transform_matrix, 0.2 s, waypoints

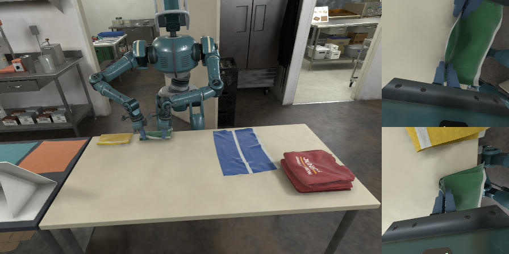R 436 -195 827, 1 16 -99, -100 0 -1, 4. L 441 -82 828, -1 -16 -99, -100 1 1, 8. Base. Camera 1466 78 1524, -85 0 -53, 3 100 -5
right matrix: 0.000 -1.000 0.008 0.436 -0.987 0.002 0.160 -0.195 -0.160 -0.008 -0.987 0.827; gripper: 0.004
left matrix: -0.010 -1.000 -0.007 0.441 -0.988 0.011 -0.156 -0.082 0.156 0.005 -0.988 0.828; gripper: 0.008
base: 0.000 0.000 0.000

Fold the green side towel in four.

right matrix: -0.001 -1.000 0.009 0.436 -0.987 0.002 0.160 -0.196 -0.160 -0.009 -0.987 0.827; gripper: 0.006
left matrix: -0.009 -1.000 -0.007 0.441 -0.988 0.010 -0.156 -0.081 0.156 0.005 -0.988 0.828; gripper: 0.005
